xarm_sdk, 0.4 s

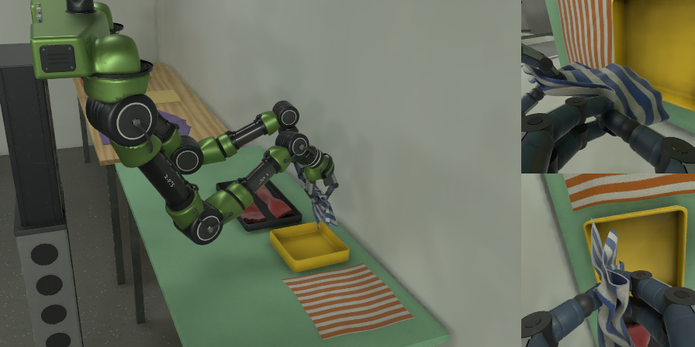R 684 -41 226, 24 10 -96, -97 5 -24, 0, tips 0 -6 142, 12 9 145, -12 9 145. L 689 71 225, 19 -68 -71, 13 73 -67, 0, tips 0 4 143, 12 -9 145, -12 -7 146. Base. Camera -41 -1378 1014, 33 84 -43, 94 -35 3
right.set_servo_cartesian([683.8, -41.4, 226.3, -166.0, 6.2, -91.4])
right.set_gripper_position(0)
right.move_thumb(0.0, -6.1, 142.4)
right.move_index(11.5, 9.3, 145.3)
right.move_middle(-11.5, 8.5, 145.2)
left.set_servo_cartesian([689.0, 70.8, 225.4, -136.6, 13.2, -178.0])
left.set_gripper_position(0)
left.move_thumb(0.0, 4.4, 142.8)
left.move_index(11.5, -8.5, 145.2)
left.move_middle(-11.5, -6.8, 145.6)
base.move(0.0, 0.0, 0.0)

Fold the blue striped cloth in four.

right.set_servo_cartesian([684.4, -43.0, 227.6, -168.1, 5.6, -91.8])
right.move_thumb(0.0, 2.5, 138.4)
right.move_index(11.5, 0.4, 141.7)
right.move_middle(-11.5, 0.2, 141.5)
left.set_servo_cartesian([689.5, 71.5, 226.1, -136.7, 13.2, -178.0])
left.move_thumb(0.0, -4.6, 138.3)
left.move_index(11.5, 0.2, 141.5)
left.move_middle(-11.5, 2.2, 141.3)
